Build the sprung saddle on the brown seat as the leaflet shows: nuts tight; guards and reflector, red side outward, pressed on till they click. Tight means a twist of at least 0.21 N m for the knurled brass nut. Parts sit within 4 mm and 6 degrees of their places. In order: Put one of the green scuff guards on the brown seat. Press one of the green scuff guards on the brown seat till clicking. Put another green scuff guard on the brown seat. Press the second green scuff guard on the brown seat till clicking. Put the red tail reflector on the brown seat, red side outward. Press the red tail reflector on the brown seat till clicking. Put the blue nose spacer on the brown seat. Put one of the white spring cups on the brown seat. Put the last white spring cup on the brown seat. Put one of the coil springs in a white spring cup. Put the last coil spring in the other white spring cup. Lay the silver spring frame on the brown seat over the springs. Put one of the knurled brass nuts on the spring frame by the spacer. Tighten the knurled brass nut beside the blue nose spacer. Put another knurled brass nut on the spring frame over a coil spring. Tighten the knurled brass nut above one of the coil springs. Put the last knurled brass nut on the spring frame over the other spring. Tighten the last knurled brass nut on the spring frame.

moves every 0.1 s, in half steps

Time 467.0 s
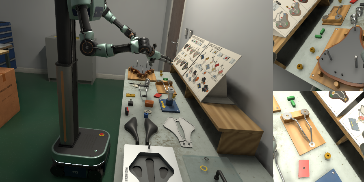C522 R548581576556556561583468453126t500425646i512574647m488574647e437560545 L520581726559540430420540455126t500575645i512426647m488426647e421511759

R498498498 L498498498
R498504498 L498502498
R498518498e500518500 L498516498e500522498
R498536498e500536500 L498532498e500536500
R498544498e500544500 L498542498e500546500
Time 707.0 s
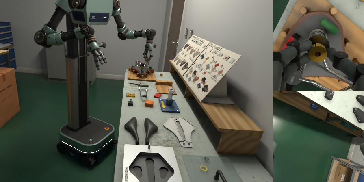C522 R451588561543583464535448422126t500425646i512574647m488574647e350561595 L536606707500600500555500416021t500520646i512482647m488482648e475559756

L498500501500546500500t500489496i500508497m500508497
L498500501500590500500m500508497
L498498501500612500500t500490496
L498498501500618500500m500508497
L498498501499616498500t500488495i500508497m500509497
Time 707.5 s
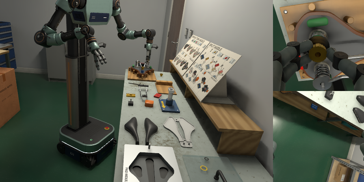C522 R451588561543583464535448422126t500425646i512574647m488574647e350561595 L536606707500600500473500404019t500519646i512483647m488483647e474559756

L498498501499616498500i500509497
L498498501500618500500t500487494m500510496
L500498500500616500500
L501498502500618500500t500487495
L501498502500618500500m500509497
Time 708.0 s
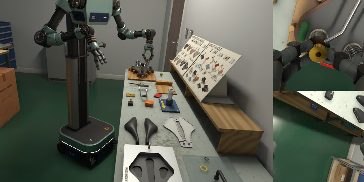C522 R451588561543583464535448422126t500425646i512574647m488574647e350561595 L536606707500600500405500468019t500520645i512484647m488484646e474559757

L500498500500614500500
L500498500499616498500
L500498500499618498500
L500498500500616500500
L500498500500614500500
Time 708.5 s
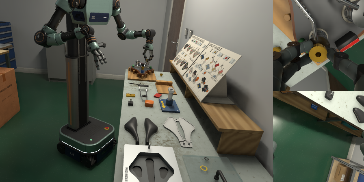C522 R451588561543583464535448422126t500425646i512574647m488574647e350561595 L535606708500600500433500575019t500520645i512484647m488484646e474559757

L500498500500616500500
L500498500500618500500
L502498499500618500500
L500498500499616498500
L500498500499618498500
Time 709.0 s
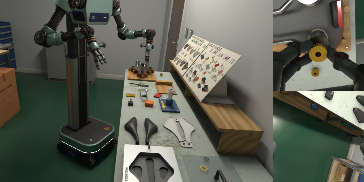C522 R451588561543583464535448422126t500425646i512574647m488574647e350561595 L536606708500600500533500595019t500519645i512484647m488484646e474559757

L499498498500616500500
L499498498502618499500
L499498498499616498500
L499498498499618498500
L499498498500616500500
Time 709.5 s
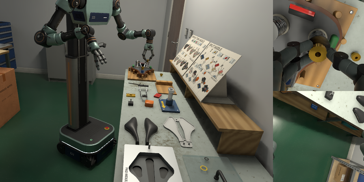C522 R451588561543583464535448422126t500425646i512574647m488574647e350561595 L536606708500600500599500517019t500519645i512484647m488483646e474559757

L499498498502618499500
L499498498500616500500
L497498499500584500500
L497498499500538500500
hold
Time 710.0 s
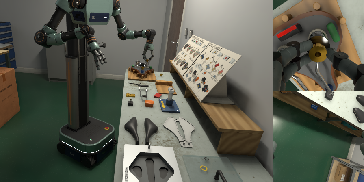C522 R451588561543583464535448422126t500425646i512574647m488574647e350561595 L536606708500600500586500450019t500519645i512483647m488483646e474559756

hold
L497498499499500498500t500491497i500506498m500506498
Lt500498500i500502500m500501500
Lt500501500i500499500m500499500
Lt500502500i500498500m500498500
Lt500503500i500497500m500497500
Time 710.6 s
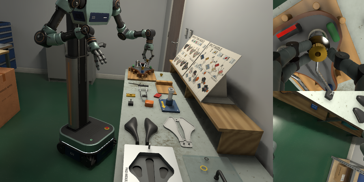C522 R451588561543583464535448422126t500425646i512574647m488574647e350561595 L536606707500600500586500450023t500522646i512481647m488481647e474559757

Lt500504500i500496500m500496500
L498498501t500502500
Li500497500m500497500
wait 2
L498496501
L498492501
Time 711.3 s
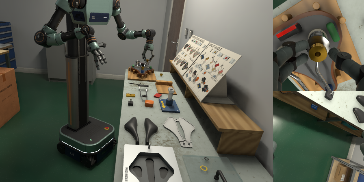C522 R451588561543583464535448422126t500425646i512574647m488574647e350561595 L536606707500600500586500450030t500524646i512477647m488477647e474559757

L498490501500486500500
L497494499500446500500
L497496499500408500500t500501500
L500498500500390500500
L500498500500388500500
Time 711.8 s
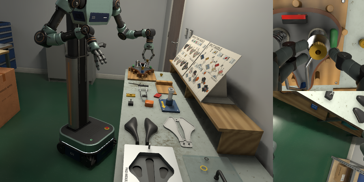C522 R451588561543583464535448422126t500425646i512574647m488574647e350561595 L536605707500600500600500504031t500525646i512477647m488477647e475559757

L497498499500388500500
L497498499500388500500
L498498501500388500500
L498498501500390500500
L498498501500386500500
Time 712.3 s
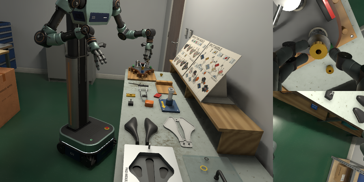C522 R451588561543583464535448422126t500425646i512574647m488574647e350561595 L536605707500600500547500588031t500525646i512477647m488477647e475559757

L498498501500388500500
L498498501500388500500
L498498501499386498500
L497498499499386498500
L496498501498388501500
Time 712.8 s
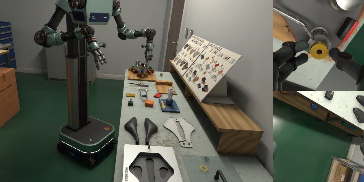C522 R451588561543583464535448422126t500425646i512574647m488574647e350561595 L536605707500600500449500586031t500525646i512477647m488477647e475559757

L498498501498388501500
L498498501500388500500
L498498501500386500500
L497498499500386500500
L498498501500388500500
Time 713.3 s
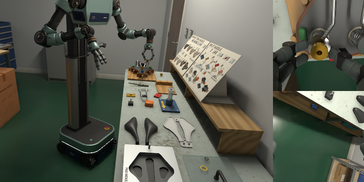C522 R451588561543583464535448422126t500425646i512574647m488574647e350561595 L536605707500600500400500500031t500525646i512477647m488477647e475559757

L498498501500388500500
L498498501500390500500
L497498499500388500500
L497498499500386500500
L497498499500402500500
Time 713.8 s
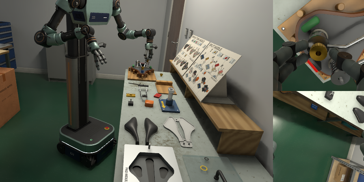C522 R451588561543583464535448422126t500425646i512574647m488574647e350561595 L536605707500600500449500414031t500525646i512477647m488477647e475559757

L498498501500442500500
hold
hold
L497504499t500497500i500503500m500502500
L494506499t500494500i500506500m500506500
